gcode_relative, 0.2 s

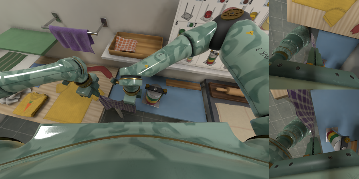R 276 11 282, 1 0 -100, 98 -21 1, 2. L 314 210 280, -1 -7 -100, 98 -21 1, 2. Base. Camera 90 0 738, 48 0 -88, -1 -100 0

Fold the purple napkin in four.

T1 G91 G1 X0.0 Y0.0 Z-18.4 A0.0 B0.0 C0.0 S1.0
T2 G91 G1 X0.1 Y0.1 Z-18.7 A0.0 B0.3 C0.0 S0.0
